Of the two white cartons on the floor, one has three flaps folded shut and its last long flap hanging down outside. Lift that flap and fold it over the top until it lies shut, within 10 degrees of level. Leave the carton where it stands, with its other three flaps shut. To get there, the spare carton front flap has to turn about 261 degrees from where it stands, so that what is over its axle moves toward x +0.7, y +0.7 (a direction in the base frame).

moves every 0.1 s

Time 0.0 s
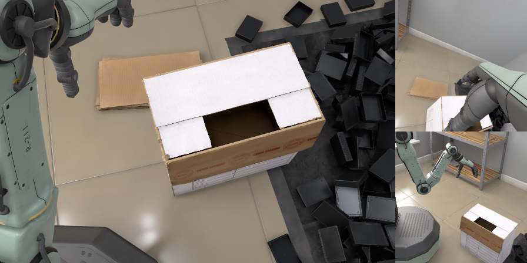C568 R461617332499600501530499595115t519487648i527625649m505626650r484626645e441628251

hold
R500504501501502499500
R501510503502506497500
R501516505503511495500
R502521505505514494500
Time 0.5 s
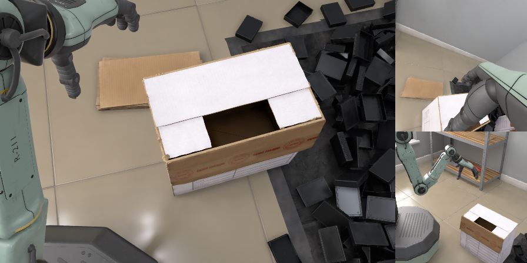C568 R461622334505600504541494591115t519487648i527625649m505626650r484626645e438629246

R502524504506515493500
R502525503506515492500
R502525501506515492500
R502526499507515492500
R502526498507515492500
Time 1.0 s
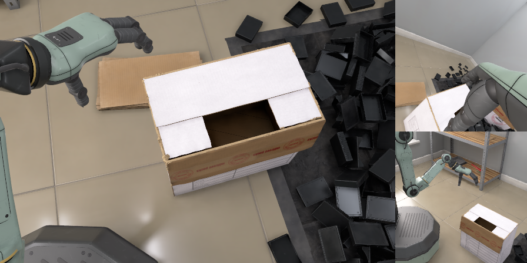C568 R463635335520597511562479576115t519487648i527625649m505626650r484626645e434631230

R503527496507514492500
R503528494508514492500
R503529491508514492500
R503530489508513492500
R504532488509513492500
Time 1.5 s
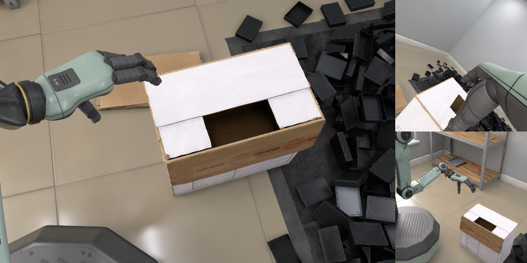C568 R466650332539591517574459553115t519487648i527625649m505626650r484626645e435631219

R504533486509514493500
R504534484509514494500
R504536481510514494500
R504538479510513495500
R504538478510513495500
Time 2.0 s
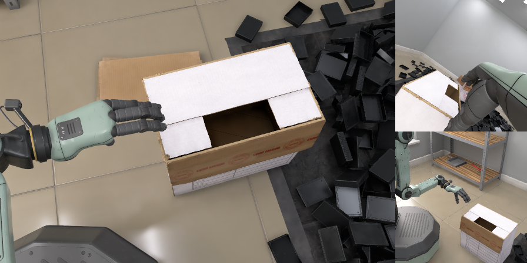C568 R469671321556580521578440520115t519487648i527625649m505626650r484626645e436630216

R505539476511514496500
R506539475511514496500
R506540474511513497500
R507539473511513497500
R508538471511513497500
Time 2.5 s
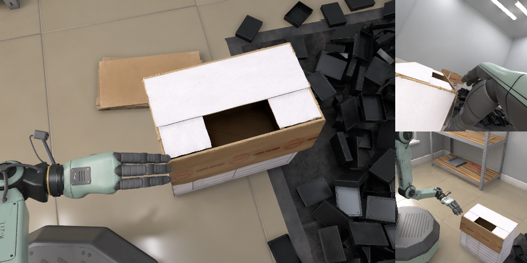C568 R473693306568570522573433486115t519487648i527625649m505626650r484626645e435631222

R509535472511513498500
R509531474510512499500
R508524479508510499500
R506516484505507499500
R504509490503504500500
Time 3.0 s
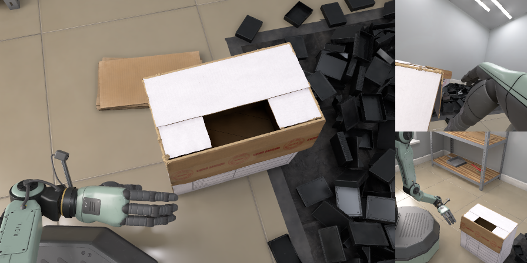C568 R477705295575563520566434464115t519487648i527625649m505626650r484626645e432631232

R502504496501502500500
hold
hold
R502500501
R510499502501503500500
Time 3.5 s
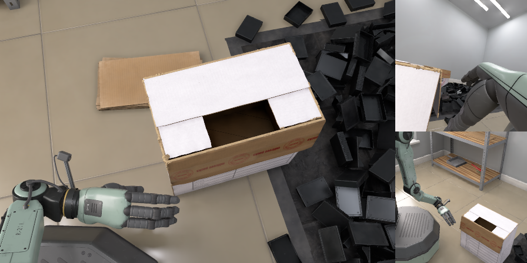C568 R478706294575563520565434462115t519487648i527625649m505626650r484626645e432631233

R519497504503506499500
R523498505504507499500
R522501505503507500500
R520506503503506501500
R519511503503504502500
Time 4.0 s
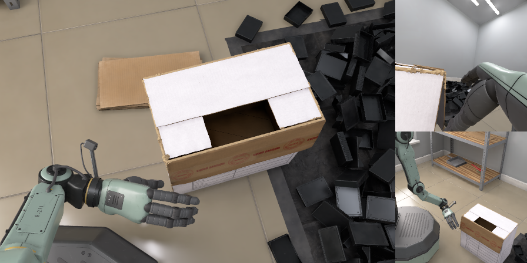C568 R490708295577562514560437450115t519487648i527625649m505626650r484626645e432630241

R518513503503503503500
R516513503503503504500
R516512500502503504500
R516511496502503504500
R516508490503502504500
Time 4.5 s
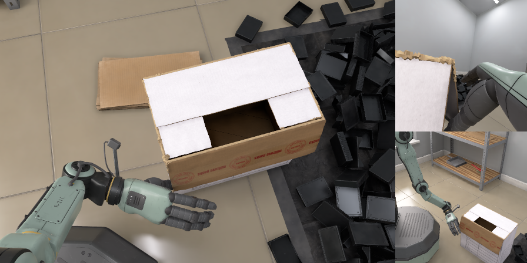C568 R500715295573567514561444444115t519487647i527625649m505626650r484626645e434629248

R515503483503502503500
R511494477502503502500
R507485473502504500500
R505476474502504499500
R504470478501504499500
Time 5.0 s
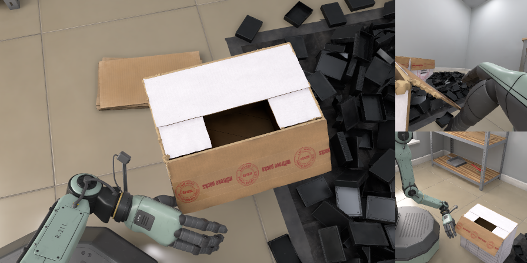C568 R504709283572568512560448439115t519487647i527625649m505626650r484626645e434631229

R503465483501504498500
R502461488502504498500
R501458494502503499500
R499457501502503500500
R497457507t501501500
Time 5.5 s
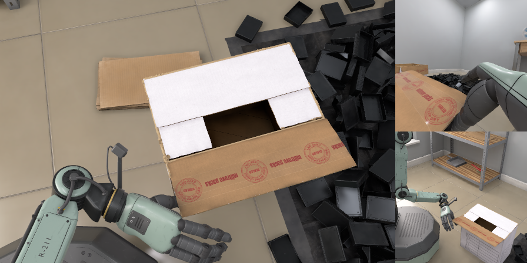C568 R504685278573568509555450433115t519487647i527625649m505626650r484626645e431630213

R497457512502501499500
R497458517503501499500
R496460523502500500500
R495465531502499501500
R494473537503498501500
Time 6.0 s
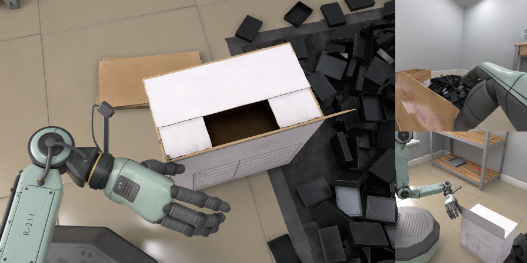C568 R502664291572568512556454431115t520488647i527625649m505626650r484626645e432630216

R493482540503498501500
R492492541502497501500t500499500
R491502541501496501500
R492512538501496502500
R493519534501496502500
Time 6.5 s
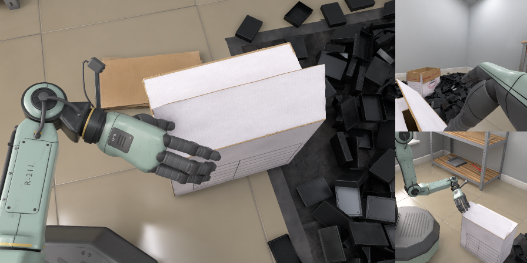C568 R498664313570570518561457433115t520487647i527625649m505626650r484626645e434631233

R494523528501495502500
R495525522500496502500
R497524516500497502500
R498519511500497501500
R499513507
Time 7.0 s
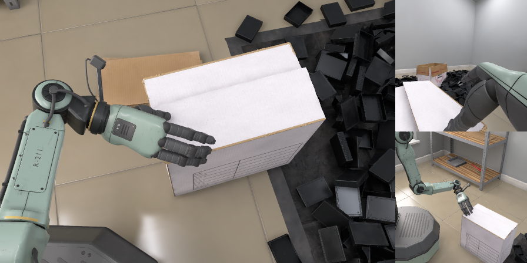C568 R496675323567571522565458437115t520487647i527625649m505626650r484626645e434630243

R499508504499498501500
hold
R500500500500500500500
hold
R500500500
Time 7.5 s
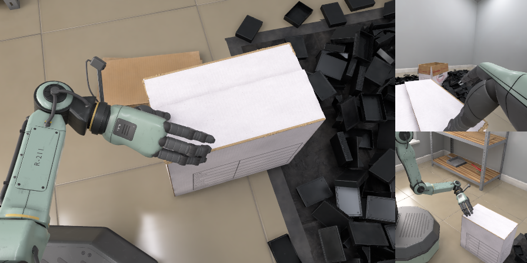C568 R496677324567571523566458438115t520487647i527625649m505626650r484626645e434629244

R498494498
R492482494
R487470492501500499500
R484463491501501499500
R483460490
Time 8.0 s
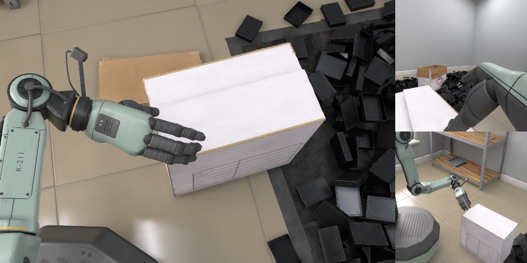C568 R491665321567570523566458437115t520487647i527625649m505626650r484626645e433630238

R482461489501501499500
R483464489
R485471489
R489480491
R495491495
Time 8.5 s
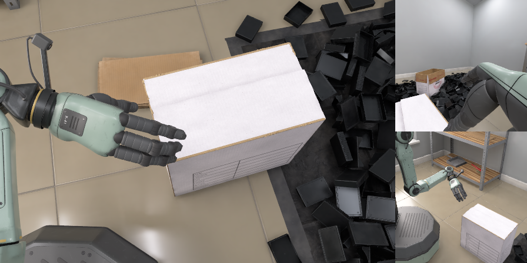C568 R482648315568570523565458437115t520487647i527625649m505626650r484626645e433631233

hold
hold
hold
hold
hold
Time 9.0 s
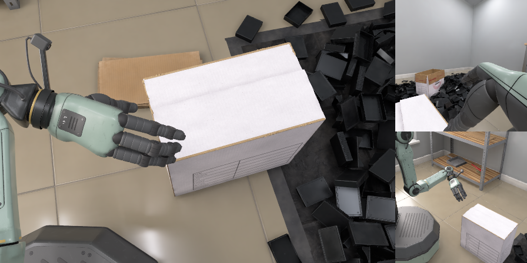C568 R482648315568570523565458437115t520487647i527625649m505626650r484626645e433631233

hold
hold
hold
hold
hold
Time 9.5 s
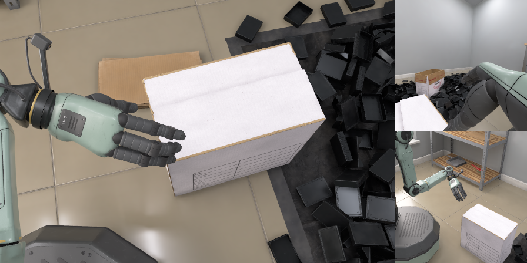C568 R482648315568570523565458436115t520487647i527625649m505626650r484626645e433631233

done
